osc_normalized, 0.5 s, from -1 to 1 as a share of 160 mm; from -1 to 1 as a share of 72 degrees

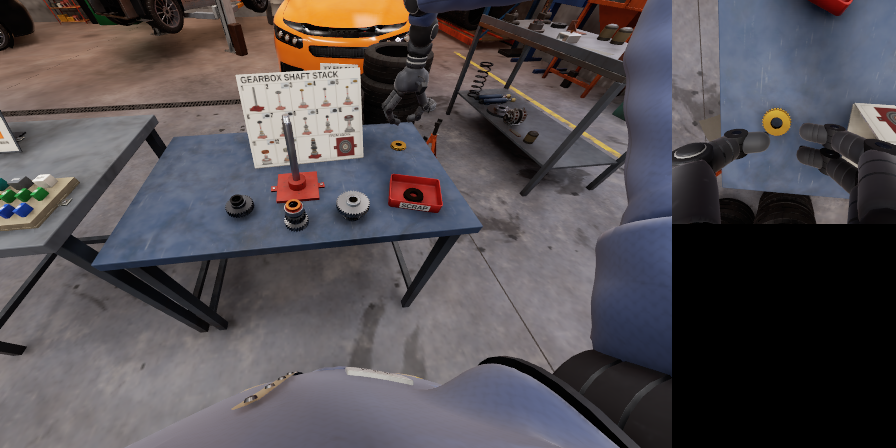R 944 -310 116, 0 0 -100, -10 99 0, 32, tips 0 -28 159, 15 27 160, -15 26 160. Base. Camera 134 -10 525, 63 -4 -77, -6 -100 0

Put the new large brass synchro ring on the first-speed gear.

[0.083, -0.051, -0.241, 0.000, 0.000, 0.000, 0.16, 0.000, -0.102, 0.081, 0.000, 0.109, 0.081, 0.000, 0.105, 0.082, 0.000, 0.000, 0.000]
